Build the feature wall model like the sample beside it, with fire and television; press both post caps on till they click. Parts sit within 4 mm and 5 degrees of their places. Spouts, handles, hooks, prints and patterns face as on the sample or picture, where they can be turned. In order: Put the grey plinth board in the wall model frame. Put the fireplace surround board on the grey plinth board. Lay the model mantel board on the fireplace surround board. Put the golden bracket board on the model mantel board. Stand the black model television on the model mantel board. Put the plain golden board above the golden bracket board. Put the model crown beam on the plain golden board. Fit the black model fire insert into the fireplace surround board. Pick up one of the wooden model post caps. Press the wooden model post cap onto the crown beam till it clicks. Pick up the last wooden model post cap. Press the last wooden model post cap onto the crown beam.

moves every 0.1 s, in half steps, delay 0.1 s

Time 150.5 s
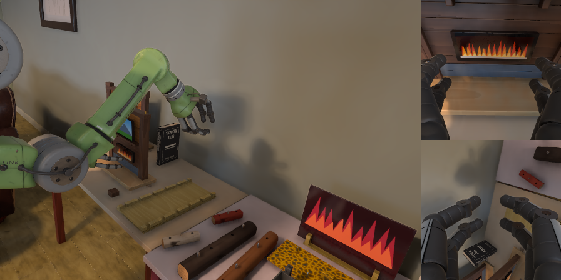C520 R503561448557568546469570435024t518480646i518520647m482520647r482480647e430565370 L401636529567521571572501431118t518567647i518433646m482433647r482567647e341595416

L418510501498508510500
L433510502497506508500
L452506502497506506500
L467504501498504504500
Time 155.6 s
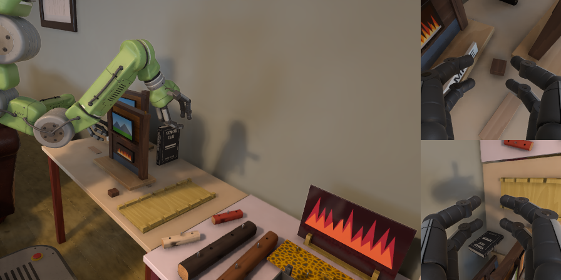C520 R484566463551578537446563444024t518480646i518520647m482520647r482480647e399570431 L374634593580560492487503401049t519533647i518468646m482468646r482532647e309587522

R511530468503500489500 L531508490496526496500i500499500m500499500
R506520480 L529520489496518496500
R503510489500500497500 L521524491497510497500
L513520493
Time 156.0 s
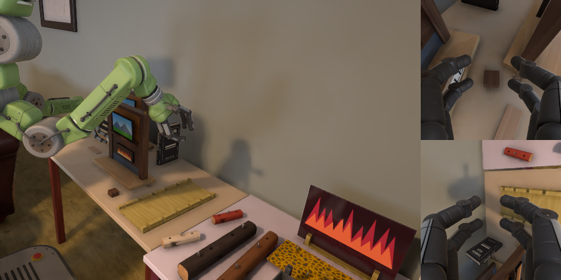C520 R486572457556574539450567445024t518480646i518520647m482520647r482480647e394576428 L381637590579557476471500404051t519534647i518466647m482466647r482534647e313583532

L504510496
hold
hold
hold
hold
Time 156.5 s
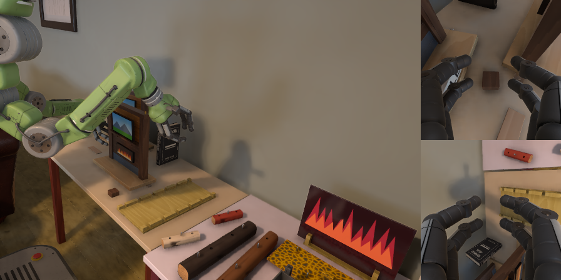C520 R486572456556573539450567445024t518480646i518520647m482520647r482480647e394577428 L382639590578557475470500405051t519534647i518466647m482466647r482534647e314583533

hold
R500500497
hold
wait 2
L504508496t500498500i500503500m500503500r500497500
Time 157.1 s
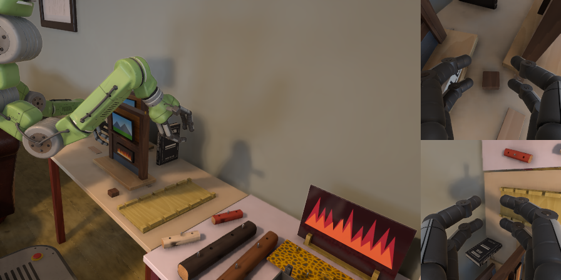C520 R487572456556573539450567445024t518480646i518520647m482520647r482480647e394577428 L382639590578557475470500405051t519534647i518466647m482466647r482534647e314583533

L509518495t500493499i500511498m500511498r500489498
L513526493t500497499i500504499m500504499r500496499
L516530493501500501500t500501500i500499500m500498500r500501500
L514530492m500495501r500505501
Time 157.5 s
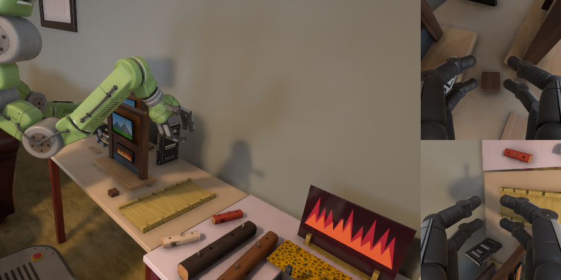C520 R487572456556573539450567445024t518480646i518520647m482520647r482480647e394577428 L385644589578557475470500405041t519529646i518472645m482473646r482527646e315583534

L511526495
L509522495500500500500
L506516497
L503508497
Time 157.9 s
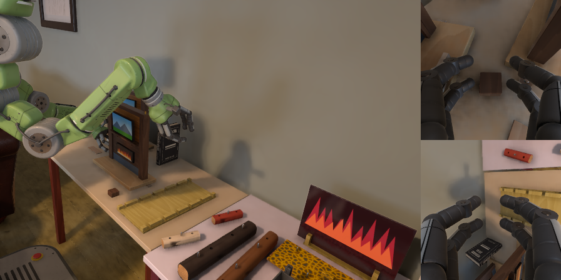C520 R487572456556573539450567445024t518480646i518520647m482520647r482480647e394577428 L387649588578557475470500405047t519532646i518469646m482468647r482532647e317583535

hold
hold
Lt500498500i500502500m500503500r500497500
L499500499t500492500i500508500m500508500r500491500
Lt500497500i500501500m500502500r500498500
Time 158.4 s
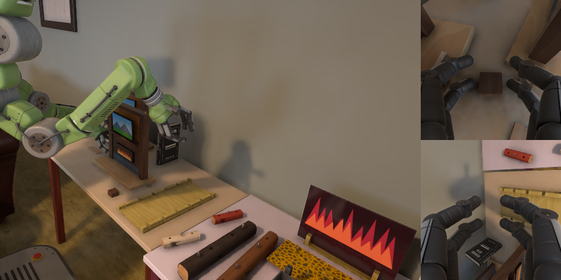C520 R487572456556573539450567445024t518480646i518520647m482520647r482480647e394577428 L388650588578557475470500405046t519531646i518469646m482469647r482531647e317583536

Lt500495499i500508499m500508498r500492498
Lt500499500i500501500m500502500r500498500
Lt500496500i500504500m500504500r500496500
Lt500497501i500503501m500499501r500501501
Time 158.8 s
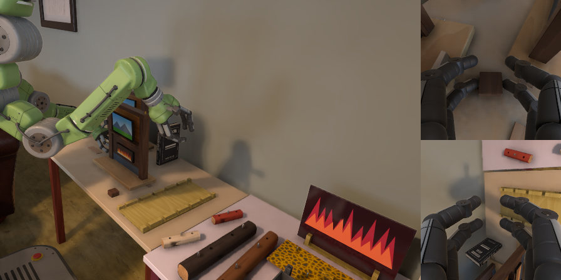C520 R487572456556573539450567445024t518480646i518520647m482520647r482480647e394577428 L388650588578558475470500405034t519525646i518476646m482475646r482524646e317583536

Lt500496500
Lt500498499i500504499m500505499r500495499
Lt500491497i500513495m500516495r500484495
Lt500486495i500521492m500524491r500476491
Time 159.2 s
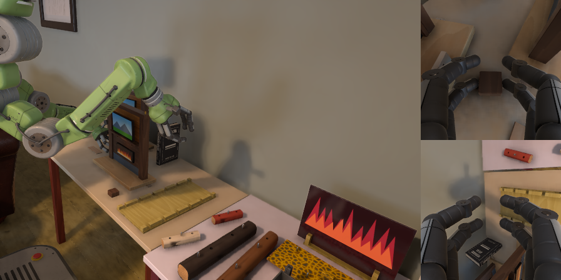C520 R487572456556573539450567445024t518480646i518520647m482520647r482480647e394577428 L388650588578558475470500405025t519521646i518480646m482476646r482523647e317583536

Lt500487496i500519493m500525491r500475491
Li500511496m500524491r500476491
Lt500511505i500484507m500502501r500498501
Li500483507
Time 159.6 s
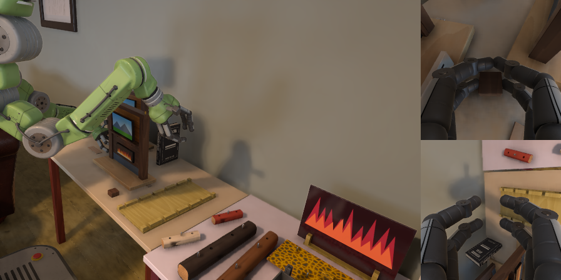C520 R487572456556573539450567445024t518480646i518520647m482520647r482480647e394577428 L388650588578558475470500405000t519509642i518496640m482478646r482522646e317583536

Lm500503500r500497500
Lm500505499
Li500498500r500495499
Lm500506499
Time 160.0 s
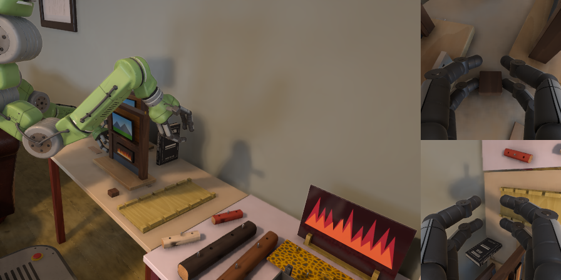C520 R487572456556573539450567445024t518480646i518520647m482520647r482480647e394577428 L388650588578558475470500405024t519520647i518480647m482477647r482523647e317583536

L499494499r500494499
L499484499m500507499
L500470500r500493498
L500458500m500508498r500492498
L500460497
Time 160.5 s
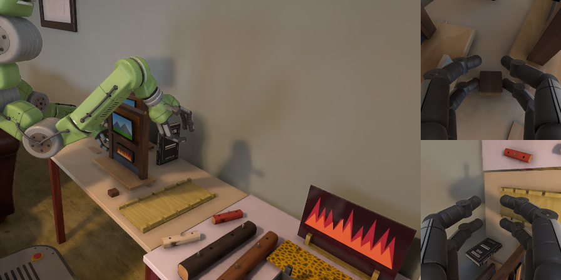C520 R487572456556573539450567445024t518480646i518520647m482520647r482480647e394577428 L388647588578558476470500405024t519520647i518480647m482477648r482523648e317583534

L500468497m500509497r500491497
L500478500
Lm500509497r500490497
Lm500510497r500490497
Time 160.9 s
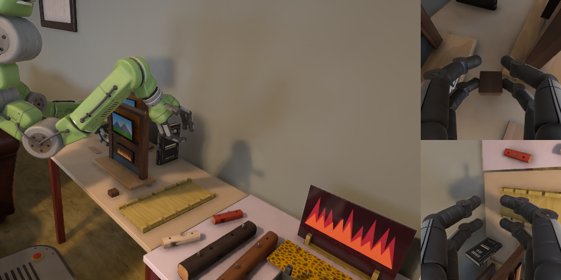C520 R487572456556573539450567445024t518480646i518520647m482520647r482480647e394577428 L388640588578558476470500405024t519520647i518480647m482477647r482523647e316583532

L499498499
Lr500489497
L499490499m500511496r500489496
L500478500499498501500r500488496
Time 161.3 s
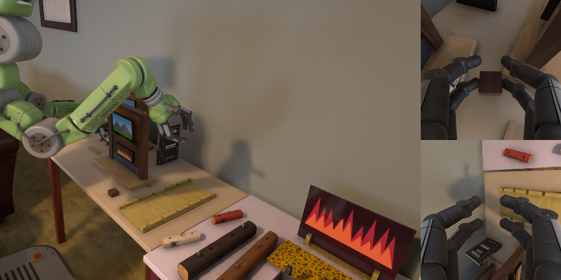C520 R487572456556573539450567445024t518480646i518520647m482520647r482480647e394577428 L388639588578558475470500405024t519520647i518480647m482477647r482523647e316583532

L501456501498494504500m500512496
L506434503500488508500r500488496
L508414506500482511500r500487496
L510404507498478513500m500513496
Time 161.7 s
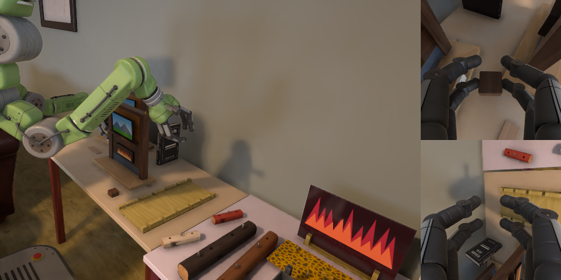C520 R487572456556573539450567445024t518480646i518520647m482520647r482480647e394577428 L389627589576562482478498402024t519520647i518480647m482477647r482522647e316582527

L511398509498476513500
L511398509498476513500m500514496r500486496
L511398509497474511500
L511398509498474510500
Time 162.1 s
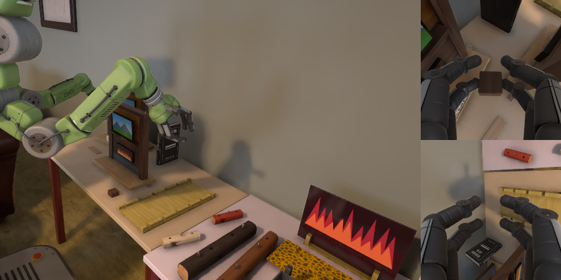C520 R487572456556573539450567445024t518480646i518520647m482520647r482480647e394577428 L391608591573568493494496400024t519520647i518480647m482477647r482522647e316579525

L511398509500474508500m500515495r500485495
L511398509500474508500
L511400506498472507500m500516495
L511398503500470506500r500484495
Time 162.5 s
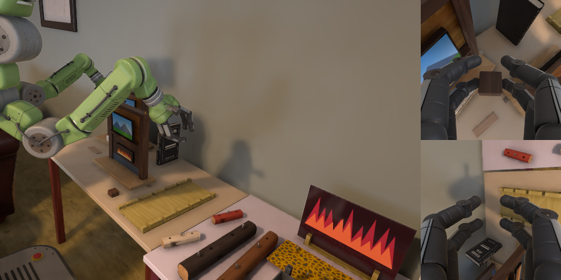C520 R487572456556573539450567445024t518480646i518520647m482520647r482480647e394577428 L393586593568573507515496401024t519520647i518480647m482477647r482522647e319573525

L509402495503468503500
L506410483504466502500m500517495
L504426469507466499500r500483495
R499498499 L501442458507466496500
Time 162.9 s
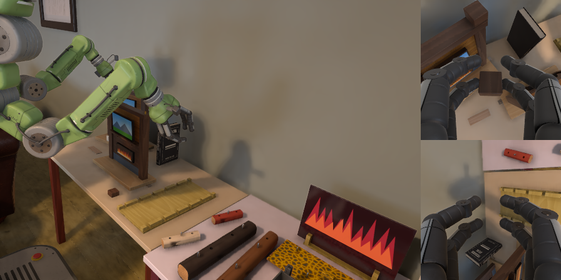C520 R487572456556573539450567445024t518480646i518520647m482520647r482480647e394577428 L395567592562574525538499408024t519520647i518480647m482478647r482522647e322566524

L499460446509468492500m500518494
L495478433510468490500r500482494
L494490423510470488500
L492496422510472485500m500519494r500481494
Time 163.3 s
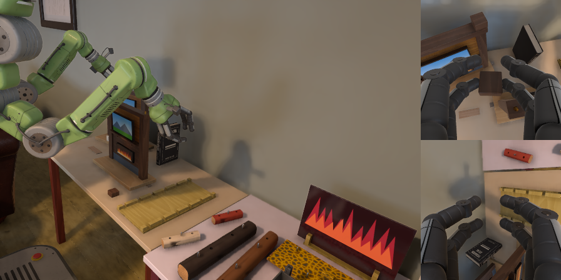C520 R487572456556573539450567445024t518480646i518520647m482520647r482480647e394577428 L395559580558568545560502420024t519520647i518480647m482478647r482522647e321568513

L491506429509476486500
L492520445507482490500
L495528466504488493500m500520493r500480493
L496530484
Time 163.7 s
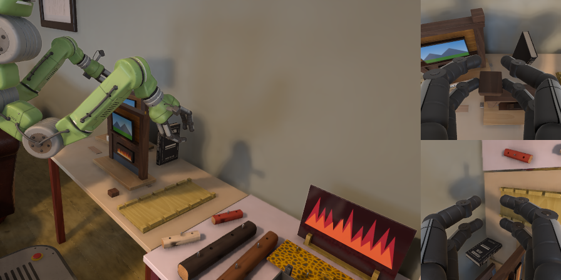C520 R487572456556573539450567445024t518480646i518520647m482520647r482480647e394577428 L393562566556559559573500431024t519520647i518480647m482478647r482522647e310577498

L497520494501498499500
L499508499
Lm500521493r500479493
Lm500521492
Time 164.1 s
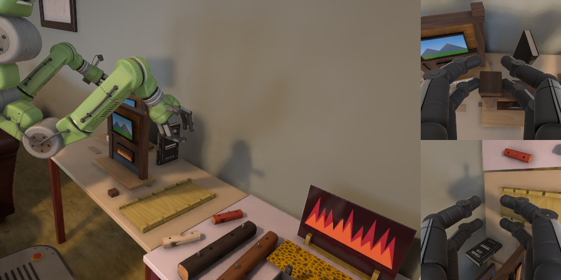C520 R487572456556573539450567445024t518480646i518520647m482520647r482480647e394577428 L393565566555558560573500432024t519520647i518480647m482478647r482522647e308578497

Lr500479492
L497502500t500498499i500501499m500509497r500491497
L497510500t500490497i500513496m500516495r500484495
L497514500499502501500t500480491i500527488m500530487r500470487
L497514500t500472485i500538478m500544475r500456475
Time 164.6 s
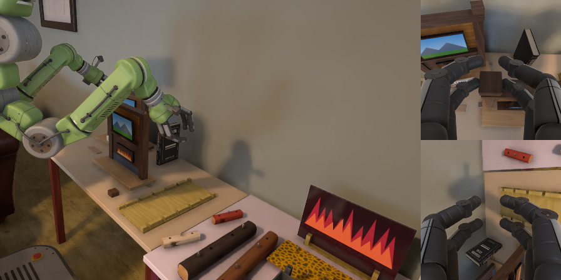C520 R487572456556573539450567445024t518480646i518520647m482520647r482480647e394577428 L393566566555558559573500432011t519514645i518487644m482478647r482522647e308578496

L497512500500500500500t500481489i500527483m500543475r500457475
L497512500t500511505i500486507m500505500r500495500
L499510499t500512505i500485507m500506500r500494500
Lr500493499
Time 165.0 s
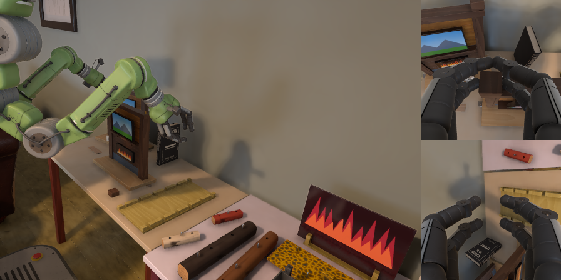C520 R487572456556573539450567445024t518480646i518520647m482520647r482480647e394577428 L393569566555559559573500432001t519510644i518493643m482478647r482523648e307579496

Lm500509498r500490498
Lr500489497
Li500499500m500511497r500488497
L497504500t500499500m500512497r500488497
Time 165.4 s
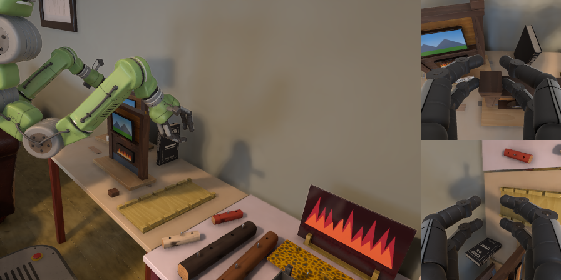C520 R487572456556573539450567445024t518480646i518520647m482520647r482480647e394577428 L393570566555559559573500432020t519518647i518482647m482477648r482523648e306579496

L497512500i500501500m500513496r500487496
L497520500m500514496r500486496
L497528500m500515496r500485496
L499530501m500516495r500484495
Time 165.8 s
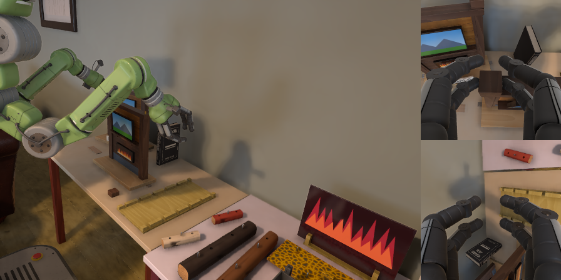C520 R487572456556573539450567445024t518480646i518520647m482520647r482480647e394577428 L393571566556558559573500432018t519517647i518483647m482478648r482522648e306580495

Lr500483495
Lm500517494r500483495
Lm500518494r500482494
Lm500519494r500481494
L499518501m500520494r500480494
L499512501m500521493
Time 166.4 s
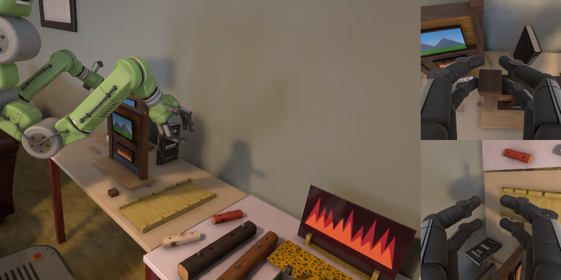C520 R487572456556573539450567445024t518480646i518520647m482520647r482480647e394577428 L393571566556558559573499432018t519517647i518483647m482477647r482522647e305580495

L497508503m500522493r500479493
L499504501m500523492r500478493
L499502501m500524492
Lm500525491r500477492
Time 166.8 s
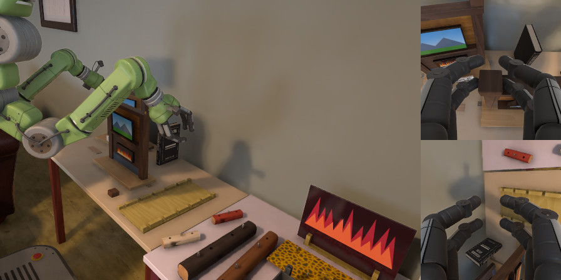C520 R487572456556573539450567445024t518480646i518520647m482520647r482480647e394577428 L393571566556559559573500431018t519517647i518483647m482478647r482522648e306580495

Lr500476492
Lm500526491r500475491
Lm500527490r500474491
L499500501r500473490
L499496501m500528489
L499494501m500529489r500472489
L499490501m500529488r500471488
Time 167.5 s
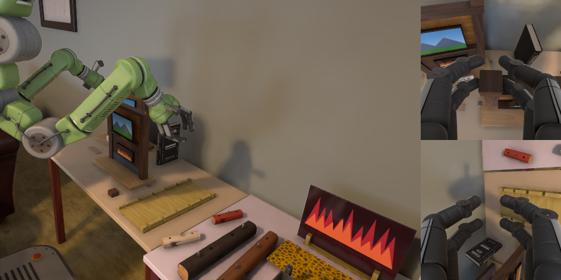C520 R487572456556573539450567445024t518480646i518520647m482520647r482480647e394577428 L393571566555559559573500431018t519517647i518483647m482478648r482522648e306579495

L497488500m500530488r500470488
Lm500531487r500469487
Lr500468487
Lm500532486r500467486
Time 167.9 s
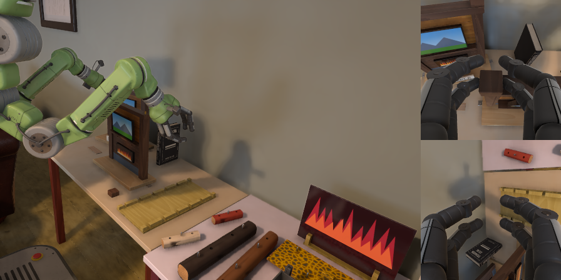C520 R487572456556573539450567445024t518480646i518520647m482520647r482480647e394577428 L393571566555559559573500431018t519517647i518483647m482479648r482522648e306579495

Lm500532485
L500488500m500533485r500466485
L500484500m500533484r500465484
L499482499m500534484
Lm500534483r500464483
Lm500535483r500463482
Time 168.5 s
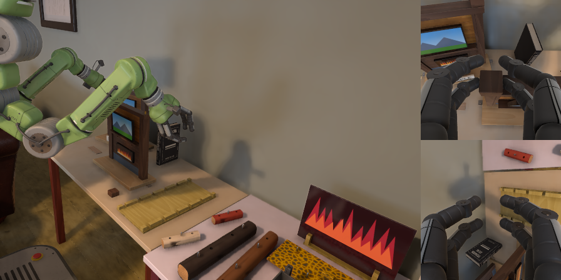C520 R487572456556573539450567445024t518480646i518520647m482520647r482480647e394577428 L393571566555560559573500432018t519517647i518483647m482479648r482522648e306579495

Lm500535482r500462482
Lm500536482r500462481
L497486500m500536481r500461480
L497494500m500537481
L497498500t500506500i500494500m500531482r500466481
Lt500510500i500489500m500526485r500471484
